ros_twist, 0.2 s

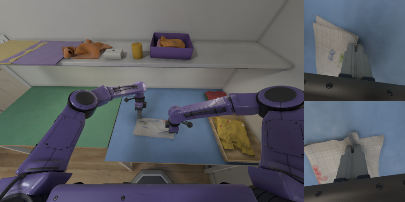R 406 -126 15, 0 0 -100, -100 4 0, 3. L 507 87 31, -47 4 -88, 88 -8 -47, 3. Base. Head 0 50. Camera 126 0 661, 64 0 -77, 0 -100 0

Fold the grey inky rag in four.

right_twist: {linear: {x: -0.002, y: 0.000, z: 0.002}, angular: {x: 0.00, y: 0.00, z: 0.00}}
right_gripper: {position: 0.006}
left_twist: {linear: {x: 0.000, y: 0.000, z: 0.000}, angular: {x: 0.00, y: 0.00, z: 0.00}}
left_gripper: {position: 0.006}
cmd_vel: {linear: {x: 0.000, y: 0.000}, angular: {z: 0.00}}
head: {pan: 0.00, tilt: 0.00}
